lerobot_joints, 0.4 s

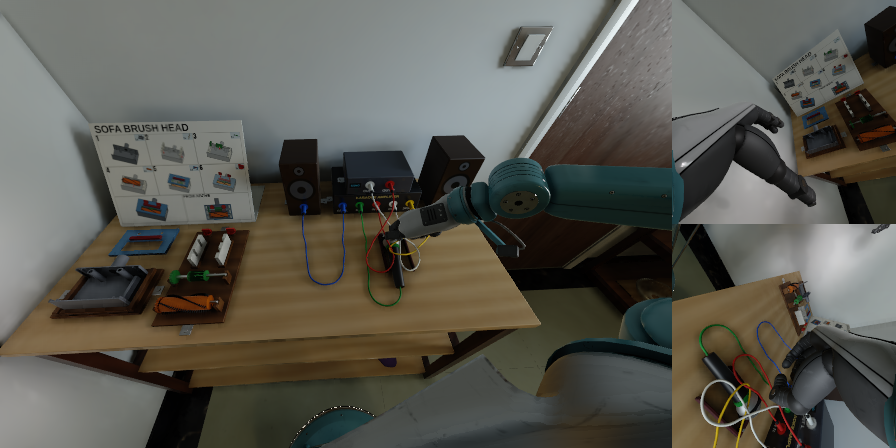R joints 69 96 -72 138 81 -36 -37, 396 -298 143, 40 -13 -90, 30 95 -1, 4, tips 17 33 107, 18 61 108, 7 44 74. L joints 101 73 -38 113 88 -110 36, 418 379 418, 0 0 -100, -100 0 0, 96, tips 15 12 123, 21 -106 124, 4 -106 125. Torso joints 256. Base. Head -23 47. Camera 162 -31 530, 63 -27 -73, -39 -92 0
{"right_j1.pos": 68.8, "right_j2.pos": 96.0, "right_j3.pos": -72.3, "right_j4.pos": 138.4, "right_j5.pos": 80.9, "right_j6.pos": -35.5, "right_j7.pos": -36.6, "right_grip.pos": 5, "right_thumb_x.pos": 17.4, "right_thumb_y.pos": 33.1, "right_thumb_z.pos": 106.9, "right_index_x.pos": 17.9, "right_index_y.pos": 61.3, "right_index_z.pos": 108.0, "right_middle_x.pos": 6.6, "right_middle_y.pos": 43.6, "right_middle_z.pos": 74.3, "left_j1.pos": 101.3, "left_j2.pos": 72.8, "left_j3.pos": -38.1, "left_j4.pos": 113.4, "left_j5.pos": 87.5, "left_j6.pos": -109.8, "left_j7.pos": 35.5, "left_grip.pos": 100, "left_thumb_x.pos": 15.2, "left_thumb_y.pos": 12.0, "left_thumb_z.pos": 123.1, "left_index_x.pos": 21.2, "left_index_y.pos": -105.6, "left_index_z.pos": 124.2, "left_middle_x.pos": 4.1, "left_middle_y.pos": -106.2, "left_middle_z.pos": 125.3, "t1.pos": 256.2, "forward.pos": 0.0, "left.pos": 0.0, "turn_left.pos": 0.0, "pan.pos": -23.2, "tilt.pos": 47.0}

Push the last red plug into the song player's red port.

{"done": true}
